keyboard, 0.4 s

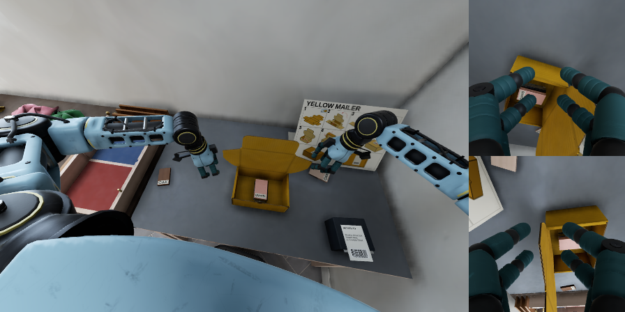R 310 534 317, -23 97 6, -27 0 -96, 34, tips 19 -25 131, 19 25 131, -19 25 131, -19 -25 131. L -84 545 302, 19 98 2, -17 1 98, 26, tips 19 22 130, 19 -21 130, -19 -20 130, -19 20 130. Base. Camera 1549, 0 84 54, 100 0 0

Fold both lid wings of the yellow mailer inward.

L> d11 r14 w51 e13 l2 z8 thumb 0 9 3 index 0 -12 3 middle 0 -13 3 ring 0 13 3
